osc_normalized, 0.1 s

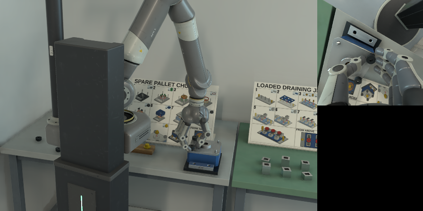R 345 -191 848, -2 2 -100, -61 79 3, 26, tips 0 -24 176, 30 22 178, 0 25 179, -30 23 178. Base. Camera -1125 -732 1575, 85 41 -34, 44 -90 3

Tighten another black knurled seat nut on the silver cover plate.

[0.001, -0.006, 0.000, -0.002, -0.004, -0.210, 0.70, 0.000, -0.016, 0.000, 0.000, 0.018, 0.000, 0.000, -0.011, 0.005, 0.000, 0.030, 0.000, 0.000, 0.000, 0.000]
